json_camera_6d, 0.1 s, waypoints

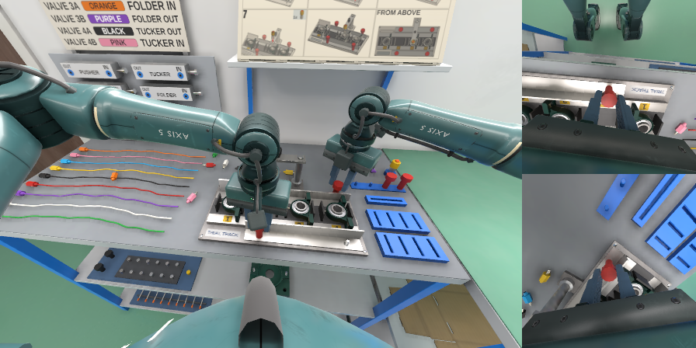R 210 25 495, 0 75 66, 69 47 -54, 26. L -4 108 401, 0 75 66, -97 -16 18, 26. Base. Head 0 41. Camera 412, 0 -75 -66
{"right": {"position": [0.210, 0.025, 0.495], "rotation": [0.721, -0.459, 0.520, 0.693, 0.474, -0.543], "gripper": 0.026}, "left": {"position": [-0.004, 0.108, 0.401], "rotation": [-0.239, 0.639, -0.731, -0.971, -0.157, 0.180], "gripper": 0.026}, "base": [0.000, 0.000, 0.000], "head": [0.000, 0.720]}

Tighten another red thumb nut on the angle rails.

{"right": {"position": [0.209, 0.025, 0.495], "rotation": [0.993, 0.078, -0.093, -0.121, 0.653, -0.747], "gripper": 0.000}, "left": {"position": [-0.004, 0.107, 0.401], "rotation": [-0.907, 0.282, -0.314, -0.422, -0.594, 0.685], "gripper": 0.000}, "base": [0.000, 0.000, 0.000], "head": [-0.004, 0.720]}
